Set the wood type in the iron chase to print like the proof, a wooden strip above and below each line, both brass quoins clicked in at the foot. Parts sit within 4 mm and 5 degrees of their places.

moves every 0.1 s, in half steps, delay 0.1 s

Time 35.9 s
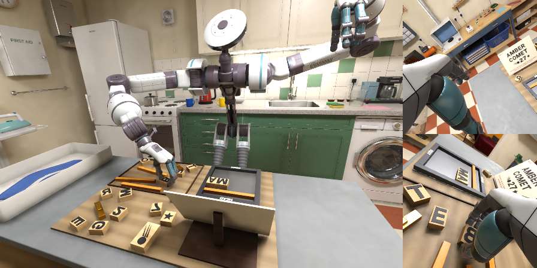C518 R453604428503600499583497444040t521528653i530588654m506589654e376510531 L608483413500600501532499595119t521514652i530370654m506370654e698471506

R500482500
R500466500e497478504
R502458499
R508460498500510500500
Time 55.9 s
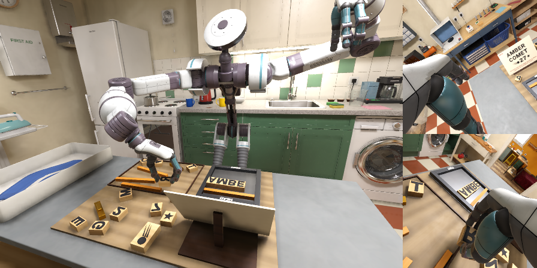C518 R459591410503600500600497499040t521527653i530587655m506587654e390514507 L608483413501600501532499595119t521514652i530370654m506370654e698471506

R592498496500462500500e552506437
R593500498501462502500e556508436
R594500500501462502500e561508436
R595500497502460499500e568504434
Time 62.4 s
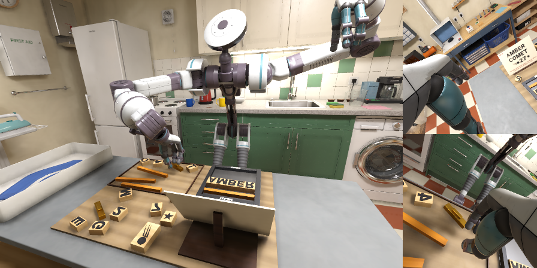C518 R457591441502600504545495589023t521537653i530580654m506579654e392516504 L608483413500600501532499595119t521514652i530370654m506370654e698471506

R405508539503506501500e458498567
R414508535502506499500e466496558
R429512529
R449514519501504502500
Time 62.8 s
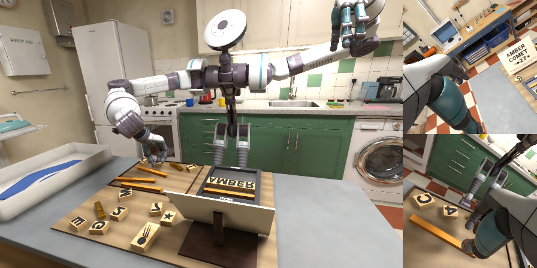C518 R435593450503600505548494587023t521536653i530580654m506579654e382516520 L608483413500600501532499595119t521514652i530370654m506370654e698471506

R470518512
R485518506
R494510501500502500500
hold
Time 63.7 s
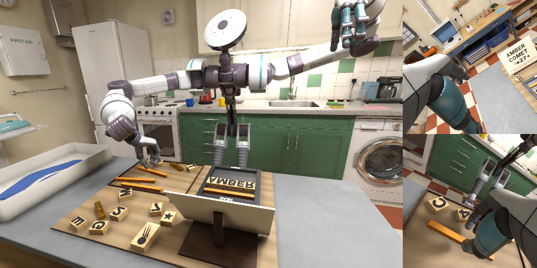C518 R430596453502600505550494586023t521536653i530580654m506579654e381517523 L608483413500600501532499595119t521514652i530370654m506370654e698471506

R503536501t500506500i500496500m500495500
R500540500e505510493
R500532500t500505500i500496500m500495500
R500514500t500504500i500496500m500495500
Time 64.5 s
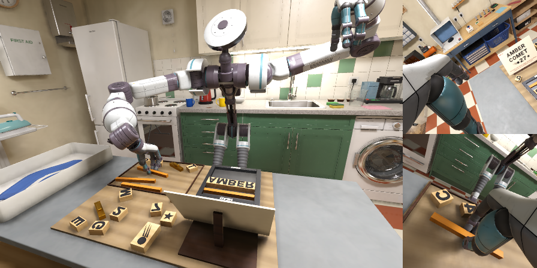C518 R430605453502600505549494587012t521542653i530574654m506574654e382520521 L609483413500600501532499595119t521514652i530370654m506370654e698471506

Rt502517495i500490497m500494498
R500492500
R500482500
R500464500
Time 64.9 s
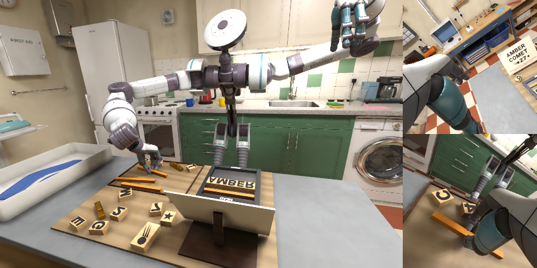C518 R430605453502600506549494587010t522544653i530574654m506574655e382520521 L608483413500600501532499595119t521514652i530370654m506370654e698471506

R502456499
R508462498
R520476495500498500500
R545486491500496500500e511490475
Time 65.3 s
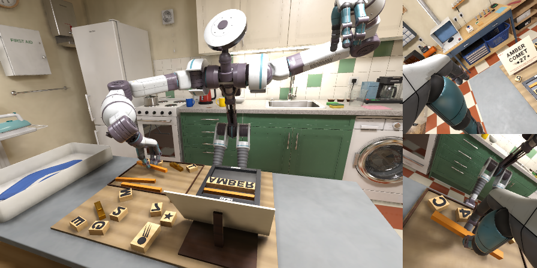C518 R430597453502600505549495587010t522544653i530574654m506574655e381518522 L608483413500600501532499595119t521514652i530370654m506370654e698471506

R567490485502494499500e520492461
R589492480502494499500e530502447
R602494477500494500500e535508444
R608496476500494500500e541508438
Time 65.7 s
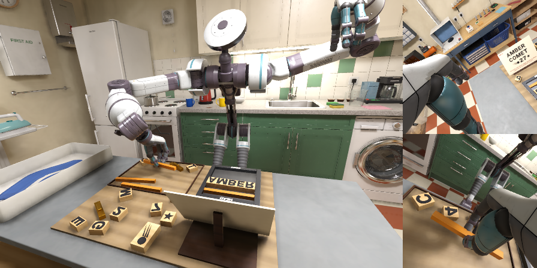C518 R443594450501600506546494589010t522544653i530574654m506574655e385517514 L608483413501600501532499595119t521514652i530370654m506370654e698471506

R608496476499494498500e546506435
R606498477501494497500e549508436
R605496475499496498500e552508437
R605498475500496500500e556510436
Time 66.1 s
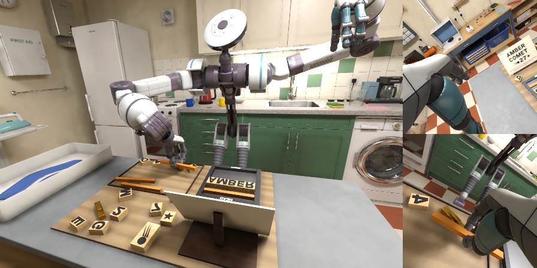C518 R468594444501600506541494591010t522544653i530574654m506574655e397519497 L608483413501600501532499595119t521514652i530370654m506370654e698471506

R608498476500494500500e562508435
R608500476499494498500e566508438
R608500476499494498500e568508441
R606502477e571510442
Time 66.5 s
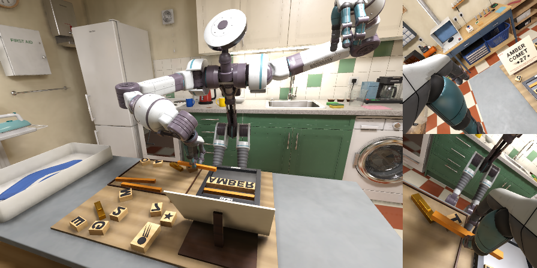C518 R488593439501600506538494592010t522544653i530574654m506574655e408520487 L608483413501600501532499595119t521514652i530370654m506370654e698470506

R606502477499496498500e576510443
R604502476499494498500e578510447
R599502476499494498500e580508450
R583506481500494500500e570510461
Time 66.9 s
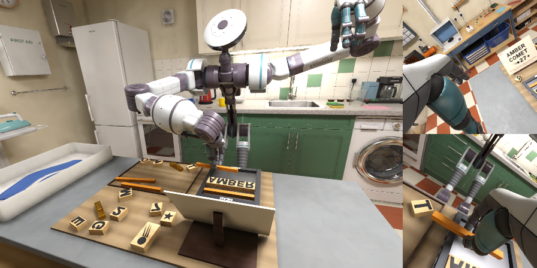C518 R510594434501600506535494594010t522544653i530574654m506574655e424522475 L608483413501600501532499595119t521514652i530370654m506370654e698470506

R565504484497496499500e555506471
R541510491497496499500
R520512495
R508508498
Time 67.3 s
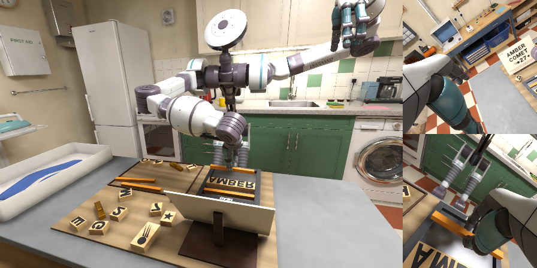C518 R524595431500600506531494595010t522544653i530574654m506574655e436523468 L609483413501600501532499595119t521514652i530370654m506370654e698471506

R502502499
hold
hold
R502506499497496495500
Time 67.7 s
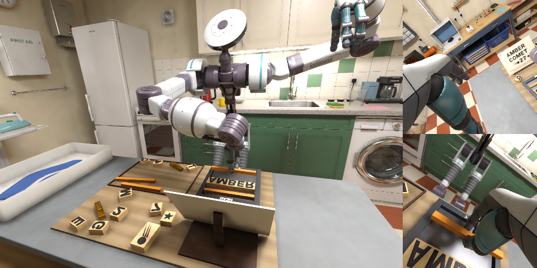C518 R525596431501600505531495595010t522544653i530574654m506574655e437524468 L608483413501600501532499595119t521514652i530370654m506370654e698471506

R501512497495492491500
R499518498498494492500
R497520499
R497516502t501515495m501493497
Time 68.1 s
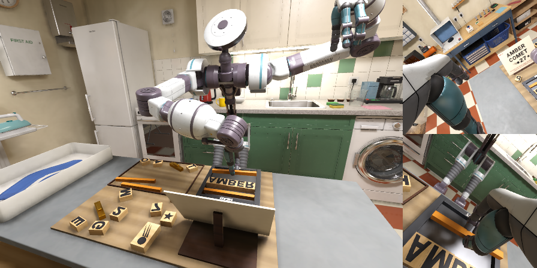C518 R526600430505600504527495596010t522544653i530574654m506574655e436527469 L608483413500600501532499595119t521514652i530370654m506370654e698471506

R497508502
R497504502499500503500
R498508501500500504500
R502512499500500504500
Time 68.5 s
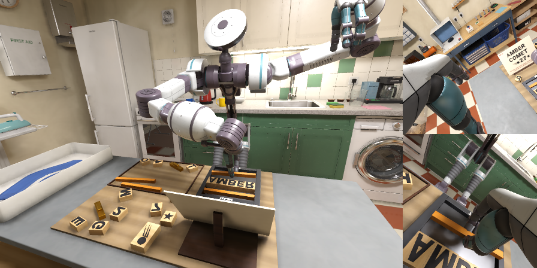C518 R525601431504600504527495596010t521544653i530574654m506574654e437528469 L608483413500600501532499595119t521514652i530370654m506370654e698471506

R502516499503500505500t501511497i500492498m500495498e512498493
R502514499t500504499i500497499m500498499
R502508499t500499500i500501500m500501500
hold
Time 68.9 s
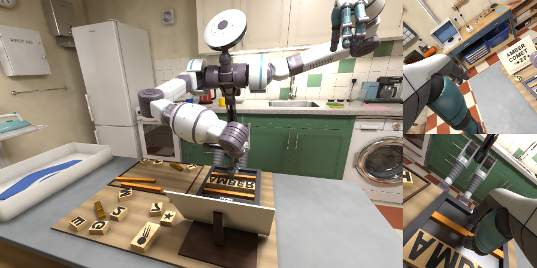C518 R525604430501600505528495596011t521543653i530574654m506574655e438528468 L608483413501600501532499595119t521514652i530370654m506370654e698471506

Ri500501500m500501500
Rt500500499i500501500m500501500
Rt500497500i500503500m500503500
Rt500492500i500507500m500507500
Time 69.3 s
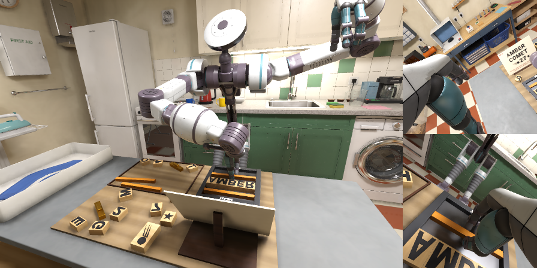C518 R525604430502600505528495596015t521541653i530577654m506577655e439528468 L608483413500600501532499595119t521514652i530370654m506370654e698471506

Rm500506500
Ri500503500
R502498503490502503500
R503490510466508512500
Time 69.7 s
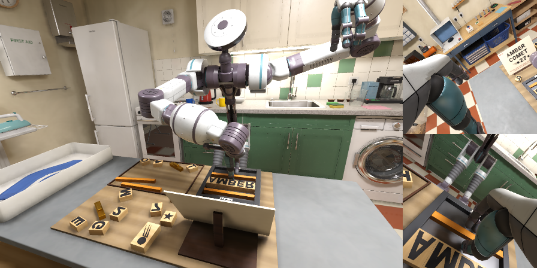C518 R525604430501600504528495596028t521534653i530582654m506582655e439528468 L608483413500600501532499595119t521514652i530370654m506370654e698471506

R503484517445510520500
R502482520437506522500e465424508
R504488516447502516500e483436503
R502492499471500509500
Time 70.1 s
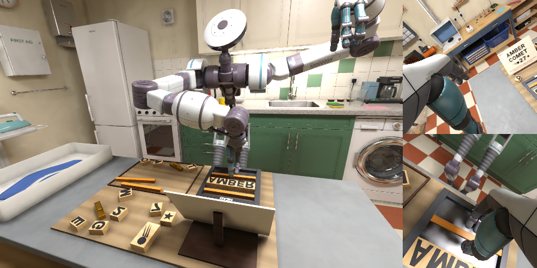C518 R525601432486592463530539587028t521534653i530582654m506583655e432514469 L608482413500600501532499595119t521514652i530370654m506370654e698471506

R494500481
R486502455
R479502438
R477502426e510502494
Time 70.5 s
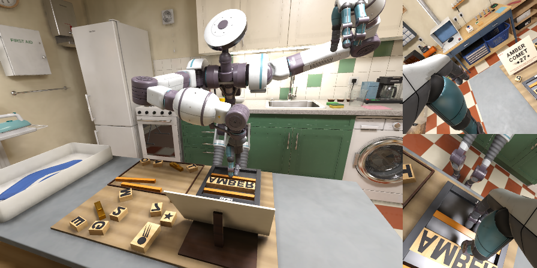C518 R523601424485591461529542586028t521534653i530582654m506583655e432514469 L608483412501600501532499595119t521514652i530370654m506370654e698471506

R476500424e514498492
R481500433e514498492
R486500451e511500496
R492500470
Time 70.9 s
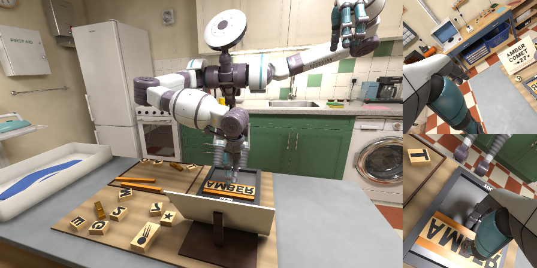C518 R519601412485591461529542586028t521534653i530582654m506583655e435514468 L608483413501600501532499595119t521514652i530370654m506370654e698471506

R493500483m499499499
R497506495
R499506503
R504504516m500498500
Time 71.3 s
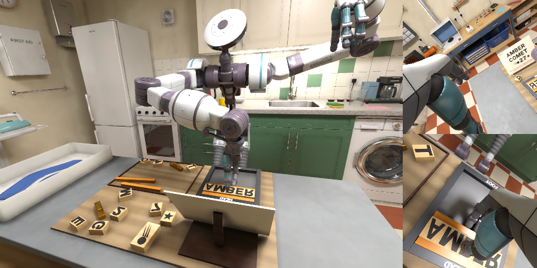C518 R518601409485591461529542586029t521534653i530583655m505583654e436515467 L608483413500600501532499595119t521514652i530370654m506370654e698471506

R507502521
R506500515
Rm501500500
hold
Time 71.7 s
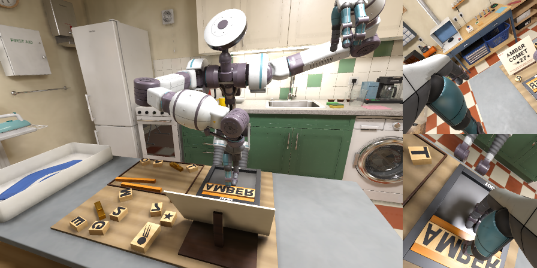C518 R519601412485591460529542586028t521534653i530582654m506582654e435515468 L608483413500600501532499595119t521514652i530370654m506370654e698471506

Rm500501500
R500498500
R500494500
R500486500
R500476500
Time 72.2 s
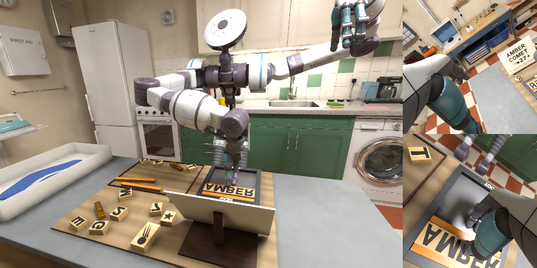C518 R519601412485591461529542586028t521534653i530582654m506583654e435514468 L608483413500600501532499595119t521514652i530370654m506370654e698471506

R497470502t500496500i500503500m500503500e494478501
R490472506503504498500t500493500i500507500m500507500
R477476513505508497500t500490500i500510500m500510500
R455482525507512496500t500491500i500509500m500509500
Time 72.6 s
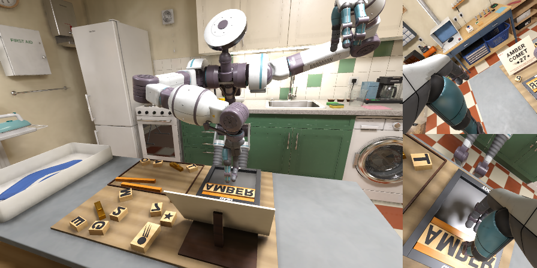C518 R518596412485591461530542586035t521530653i530586654m506586654e434511468 L609483413500600501532499595119t521514652i530370654m506370654e698471506

R432486538510514497500e434494537
R416490550511514496500e420494550
R408490556511514496500e414496560
R404492558510514494500e412498568
